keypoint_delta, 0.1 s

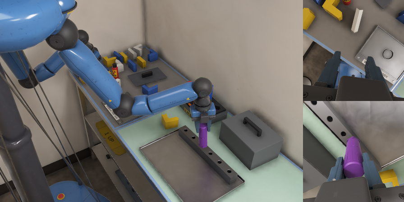R 193 912 964, 9 99 6, -99 9 -5, 35. L -315 891 1430, 19 94 29, 84 0 -55, 50. Base. Camera 1104, -2 62 79, 100 3 0

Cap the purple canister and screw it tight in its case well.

R503476554496497522522501493 L500500500 B500500500
